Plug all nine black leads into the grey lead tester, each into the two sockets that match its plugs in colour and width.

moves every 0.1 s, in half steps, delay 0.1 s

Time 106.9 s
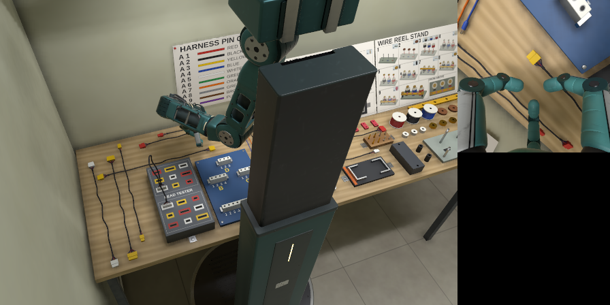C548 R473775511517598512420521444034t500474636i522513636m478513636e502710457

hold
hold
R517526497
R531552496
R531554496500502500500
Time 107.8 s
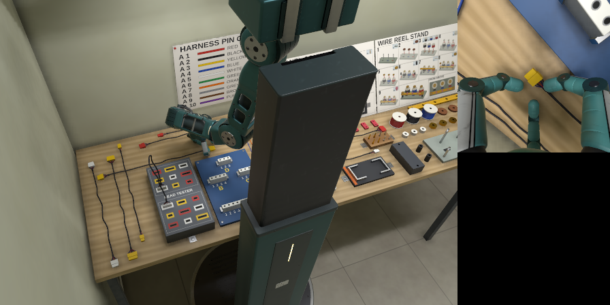C548 R479787510517598511419521445034t500474636i522513636m478513636e504710457

R498504500
R500502500
hold
hold
R496500509
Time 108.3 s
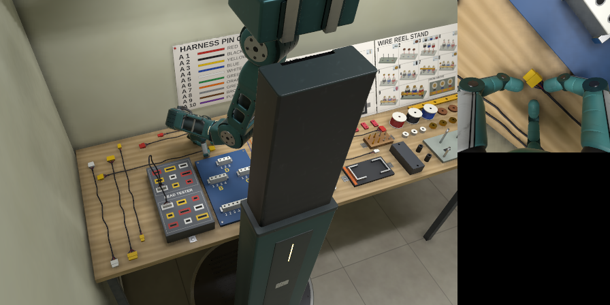C548 R479788510517598512419521445034t500474636i522513636m478513636e504710457

R494500519
R491500525
R492500523
R496498511
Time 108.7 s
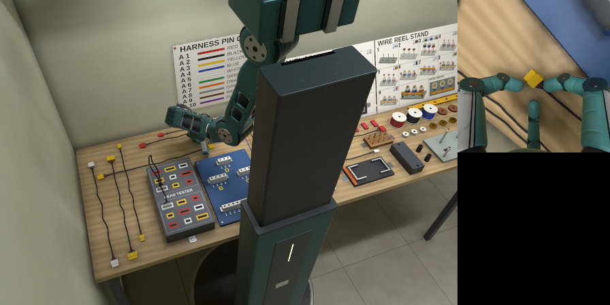C548 R478788514517598511419521445035t500474636i522513636m478513636e501709459

R500494500
R500484498
R500472502503500496500
R496462501509508485500
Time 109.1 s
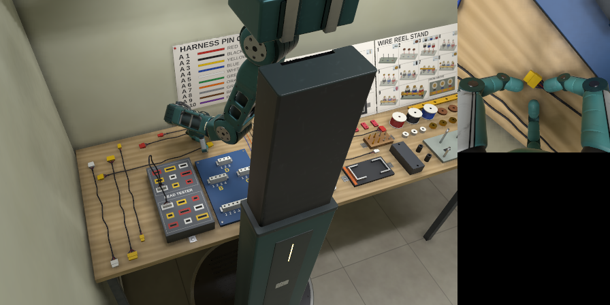C548 R478786515517598511419521445035t500474636i522513636m478513636e501709460

R490458498515516472500
R483464495518518469500
R481476492518516471500
R483486491512512480500
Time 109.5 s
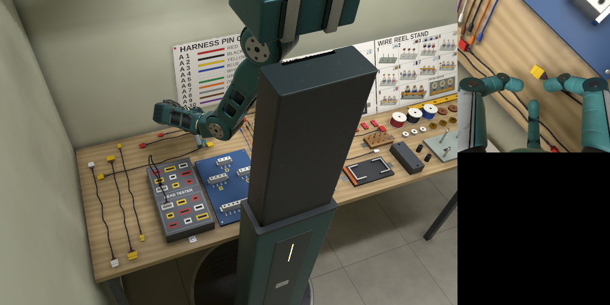C548 R476778515534592518420539455035t500474636i522513636m478513636e493706463

R487492492506506489500
R495498495503502494500
hold
R500500500
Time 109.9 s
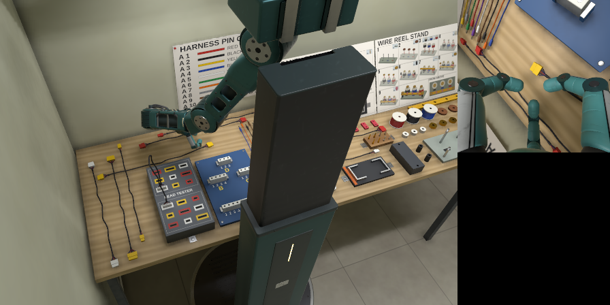C548 R474776513545586522422550462035t500474636i522513636m478513636e484702465

hold
R502504500
R522524502498498500500
R542544502498496500500
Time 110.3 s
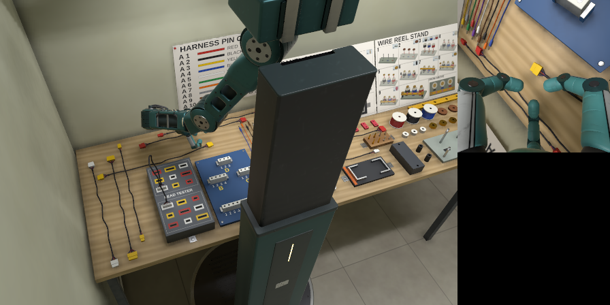C548 R474776513545586522422550462035t500474636i522513636m478513636e484702466

R544548504500496502500
R532538504500496502500
R516524503
R504514501
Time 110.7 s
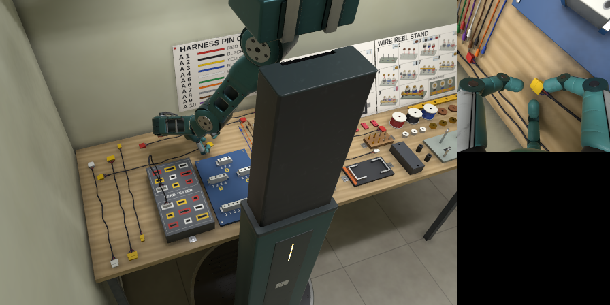C548 R482785514544587523423549460035t500474636i522513636m478513636e487703466

R498508502
R498504500
hold
hold
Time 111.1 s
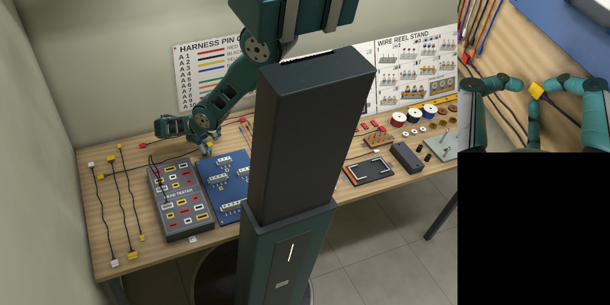C548 R482787514544587523423550460034t500474636i522513636m478513636e485702467

Rt500503500i498499500m502499500
Rt500509500i493496500m507496500
Rt500512500i490494500m510494500
Rt500505500i496498500m504497500
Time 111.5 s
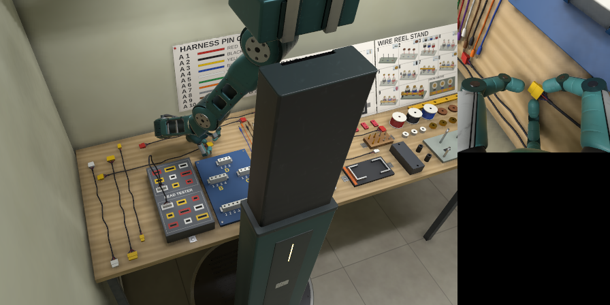C548 R482787514544587523423549459028t500478636i519511636m480511636e485702467

Rt500499498i496498496m504498496
Rt500502496i490494491m510494491
Rt500508493i483490486m517490486
Rt500508493i482490485m518490485
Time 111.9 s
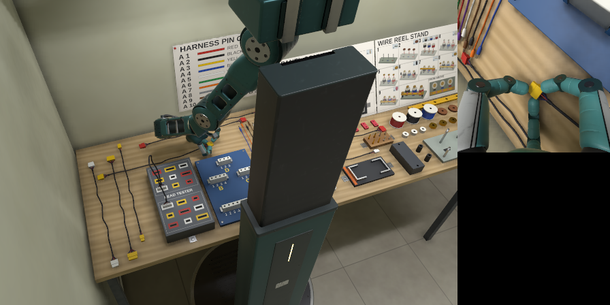C548 R482787514544587523423549459022t500483634i518510636m482510636e485702467

Rt500505497m518490486
Rt500501500
hold
hold
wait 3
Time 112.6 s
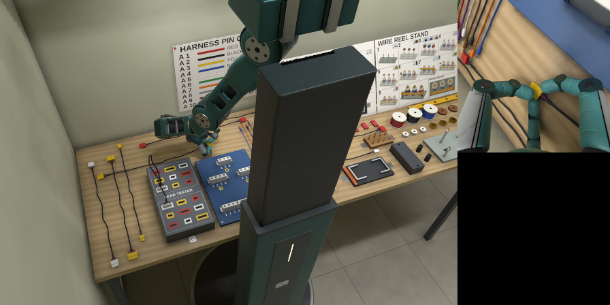C548 R482787514544587523423549459017t500491629i518510636m482510636e485702467

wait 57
R500496500
R500488500
R500476500
R502466500
R509458506497504504500
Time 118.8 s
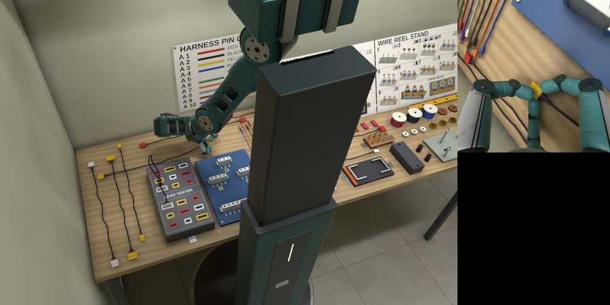C548 R482785514544587523423549459017t500491629i518510636m482510636e488704465

R518452513492508511500
R532444524488514520500
R547438533486520530500
R557444535484526542500
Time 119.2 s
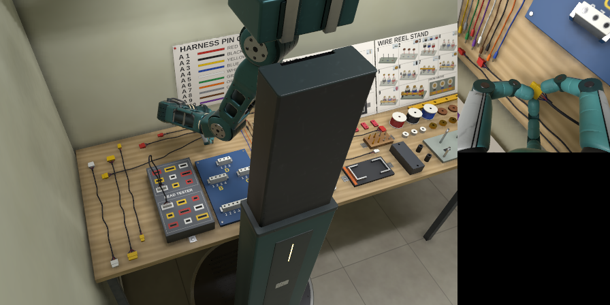C548 R486774517537592515417540462017t500491629i518510636m482510636e499708462

R561454534483528548500
R557460531486528552500
R552462528492528553500
R551464524498528555500
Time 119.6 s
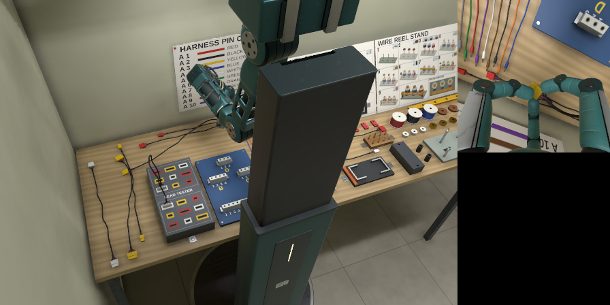C548 R497764523504600499403504477017t500491629i518510636m482510636e510710462

R551464520502530553500
R552464514507534552500
R552466505509538548500
R551470497510542543500
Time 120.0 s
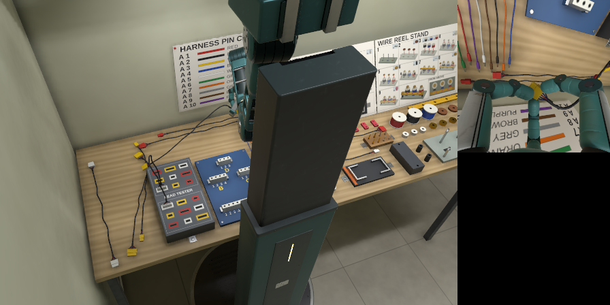C548 R507756528464593504407464499017t500491629i518510636m482510636e518711461

R547472490511544541500
R537476476511548539500
R528482460510550536500
R514488437504552533500
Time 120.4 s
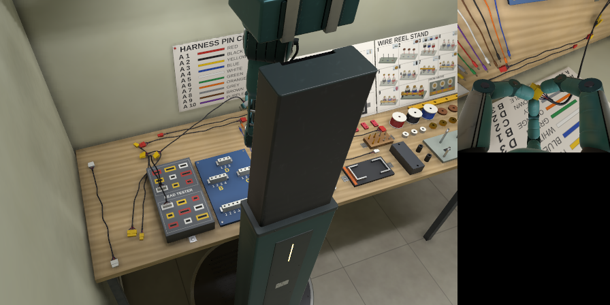C548 R517749526442576528427436523017t500491629i518510636m482510636e521712453

R496496420495552530500
R480514433484550519500
R467532459478548510500
R462542487474540499500
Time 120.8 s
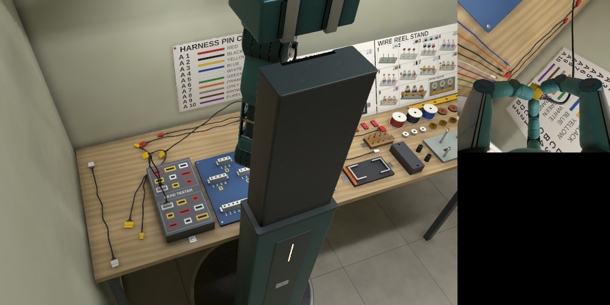C548 R516748512443565550456424549017t500491629i518510636m482510636e514711434

R460542507474532489500
R461538513477528482500
R462534509484526479500
R463528501488526475500
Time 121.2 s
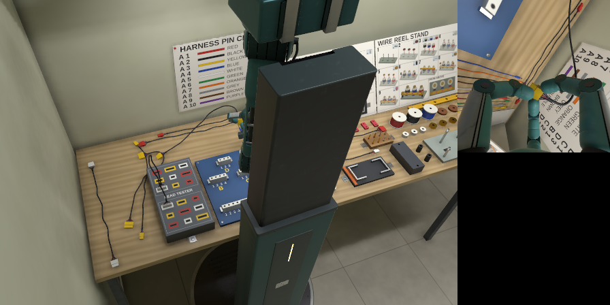C548 R508757512461577550468438571017t500491629i518510636m482510636e517711431

R466522498493528474500
R467518490499528473500
R468514484503526474500
R468510474509524475500
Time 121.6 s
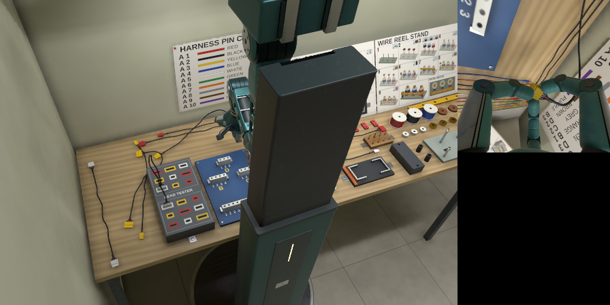C548 R501763511488585551473448581017t500491629i518510636m482510636e523711434

R470502464515522476500
R473496450518516479500
R475492438521510484500
R483486428526506489500
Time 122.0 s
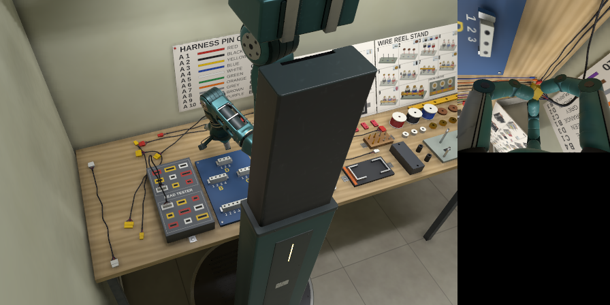C548 R495764504512580559476445580017t500491629i518510636m482510636e528711435

R494482422529500495500
R504478421528494503500
R512476425524492511500
R519474430517490517500
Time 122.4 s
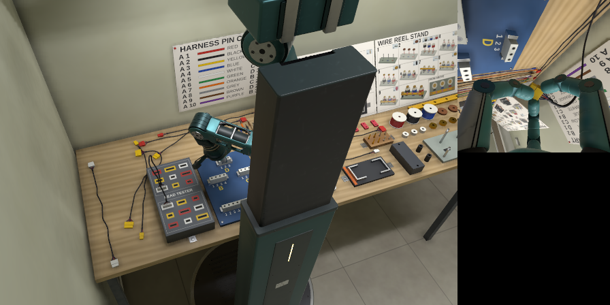C548 R493759488516565574473430567017t500491629i518510636m482510636e543709439

R522476437508488524500
R521478443499488526500
R520478447493488527500
R516482448487486526500
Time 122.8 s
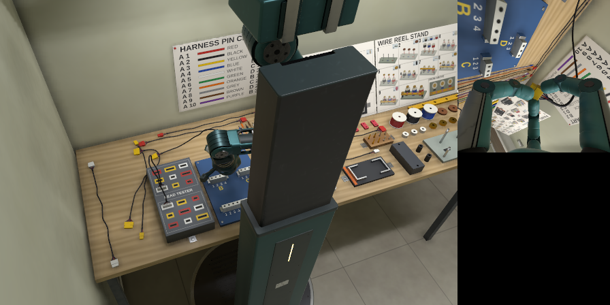C548 R497754474500560580480421558017t500491629i518510636m482510636e556703457

R510488447484484521500
R495496436485482518500
R483506424485484514500
R485508440488490508500
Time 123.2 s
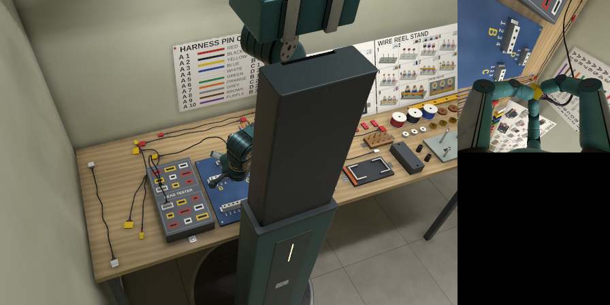C548 R498751462480565573486424564017t500491629i518510636m482510636e548699482

R494504475495496503500
hold
hold
hold
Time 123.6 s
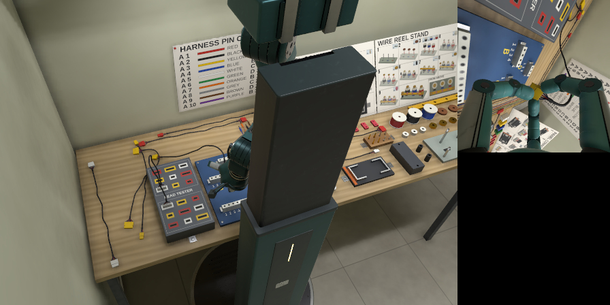C548 R496752454474568569486427566017t500491629i518510636m482510636e540700484

hold
hold
R496498499
hold
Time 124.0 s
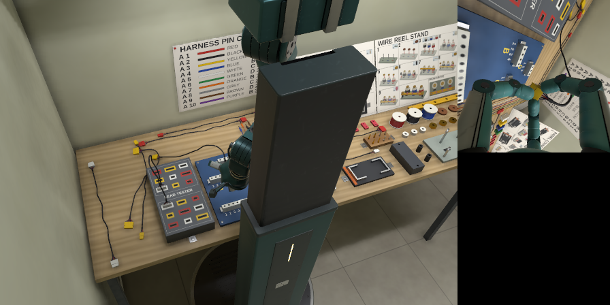C548 R496752454475568569486427567017t500491629i518510636m482510636e540700484

R500500500
hold
hold
R477510457494498499500
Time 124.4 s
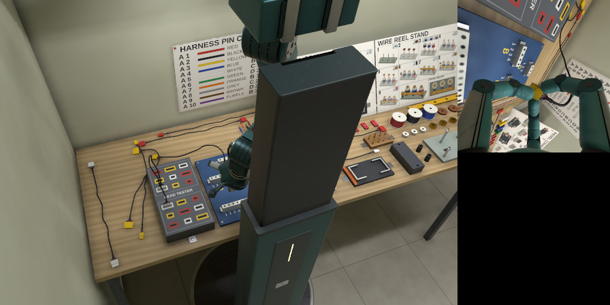C548 R496752454474568569486427567017t500491629i518510636m482510636e540700483

R455518414489496496500
R440520397482496489500
R432520404475496483500
R421520418470496484500
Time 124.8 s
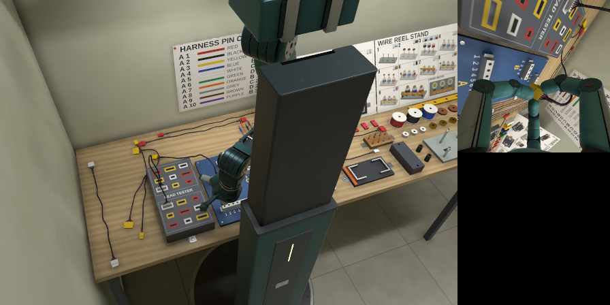C548 R488756440476574563481433572017t500491629i518510636m482510636e536707470

R415520434472496487500
R419518455476496489500
R431514477481498494500
R450512519490498498500
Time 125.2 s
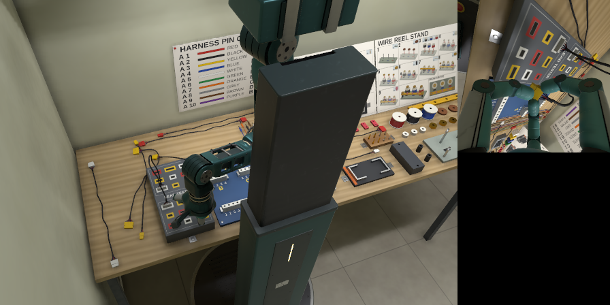C548 R470760424483587546473451583017t500491629i518510636m482510636e527712452

R465514559
R477522569
R483528558500500500500
R488532541
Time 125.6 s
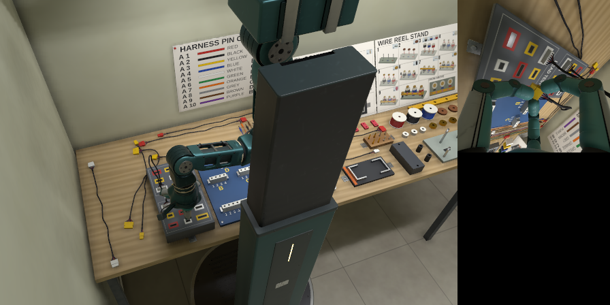C548 R461764433484589542472455585017t500491629i518510636m482510636e526712449

R491534529
R493532517t500504500i479488485m521488485
R496526509
R499516506t500503499i478487484m522488484
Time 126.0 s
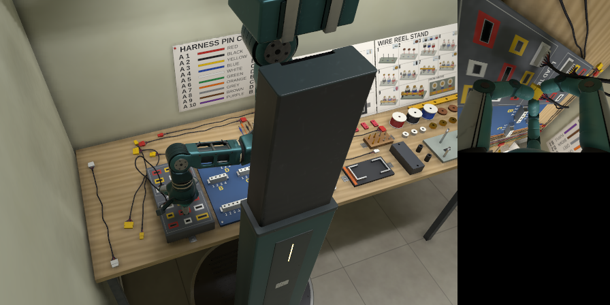C548 R459771440484589542472455585017t500492629i518510636m482510636e527712448

Rt500502499i477487483m523487483
R500500500t500502499
Rt500502500i476486482
Rt500502500i476486481m524486481
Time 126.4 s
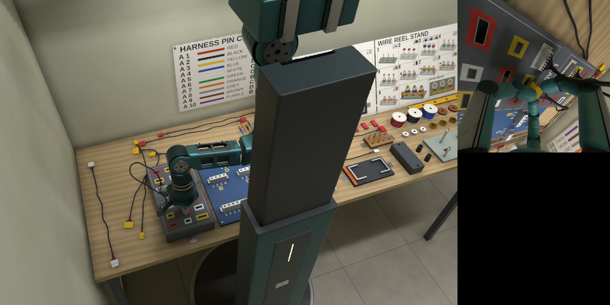C548 R459773441484589542472455585014t500496628i518510638m482510638e527712448

hold
Rt500501501i476486482m524486482
R500500498t500499501i477487483m522487483
Rt500499502i479488485m521488485
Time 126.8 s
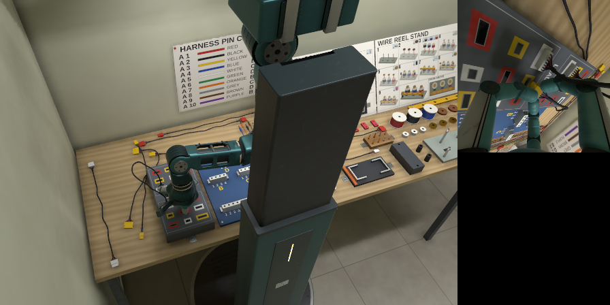C548 R459773441484589542472455585012t500498629i518510639m482510639e527712448

Rt500490507i492495496m508495497
Ri491495495m509495496
Ri490494495m510494495
Ri488493493m511493493
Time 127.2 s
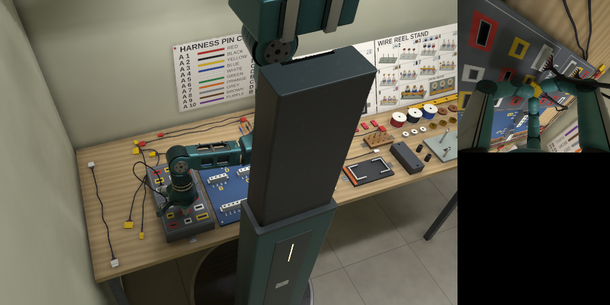C548 R459773440484589542472455585017t500490635i518510640m483510640e527712448

Ri487492493m512493493
Ri486492491m514492491
Ri485491490m515491491
Ri484491488m516491489
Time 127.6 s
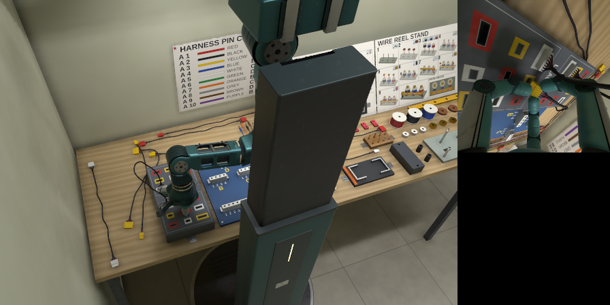C548 R459773440484589542472455585018t500488636i517510641m483510640e527712448

R502496500i483490487m517490488
R502484500i482489487m518490487
R507478483494500499500i481489485m519489485
R524484437481500494500i480488484m520489484
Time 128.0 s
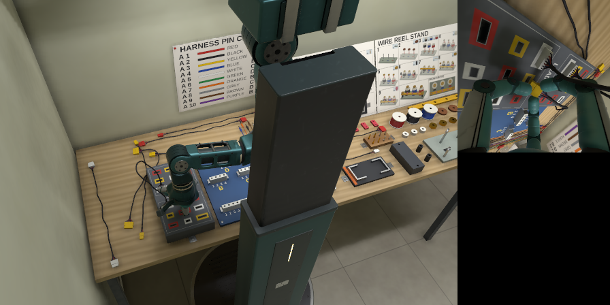C548 R459772440484589542472455585018t500488636i517510641m483510641e527712448

R536492405472500489500i479488483m521488483
R536498405468498486500i478487481m522488482
R529502418466498488500i477487480m522487481
R524504433468500488500i476486479m523487479
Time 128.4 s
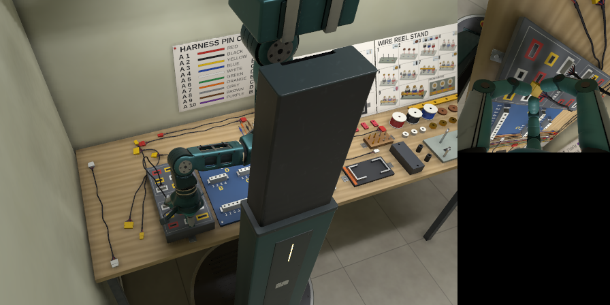C548 R466770423490596526469473591018t500488636i517510641m483510641e527712449

R522506449470500488500i475486478m524486478
R515508462471500491500i475485477m525486477
R511510472473500491500i474485475m526485476
R508510481479500492500i473484474m526485475
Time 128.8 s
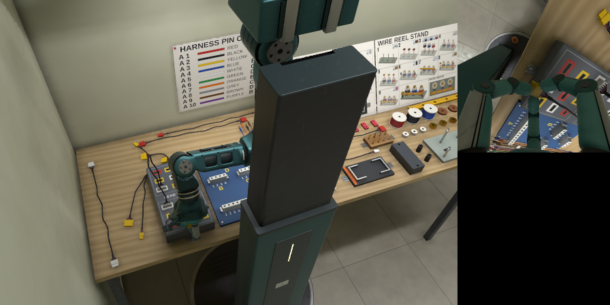C548 R470771411498600503468496595018t500488636i517510640m483510640e528712449

R503510486485498495500i472484473m527484474
R501510492i472484472m528484473
R500512498498500500500i472484471m528484471
R502518500
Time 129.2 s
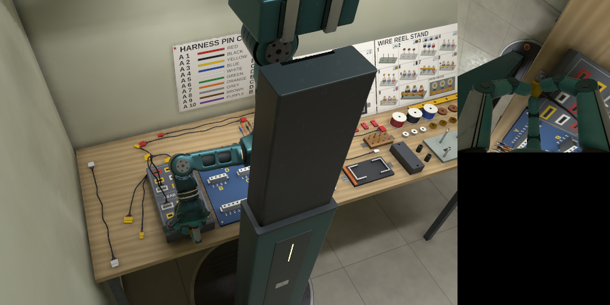C548 R471773407502600491467509594019t500488636i517510640m483510640e527712448

R502522500
R500522500
R498518500
R498514500
